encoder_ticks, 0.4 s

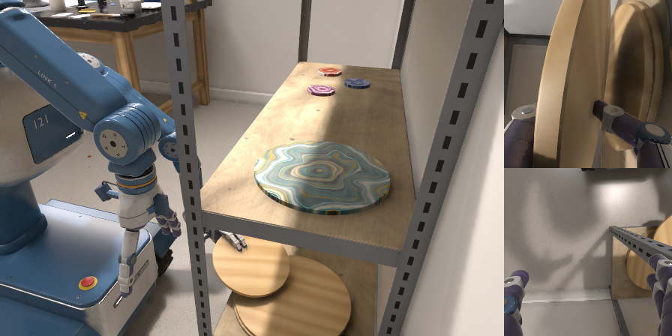R joints 150 0 97 0 -52 -90, 546 -225 585, 0 0 -100, 0 100 0, 126, tips 0 -75 146, 12 74 147, -12 74 147. L joints 56 12 56 -36 92 5, 550 227 198, 89 -45 -5, -5 2 -100, 5, tips 0 12 144, 12 -10 147, -12 -10 147. Torso joints 274. Camera 853 -623 1041, -25 82 -51, 95 30 0
3749,2048,3150,2048,1460,1024,126,0,-75,146,12,74,147,-12,74,147,2680,2181,2688,1637,3096,2102,5,0,12,144,12,-10,147,-12,-10,147,274

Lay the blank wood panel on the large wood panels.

3749,2048,3150,2048,1460,1024,126,0,-75,146,12,74,147,-12,74,147,2633,2166,2598,1651,2997,2126,0,0,-12,131,12,17,131,-12,17,130,274
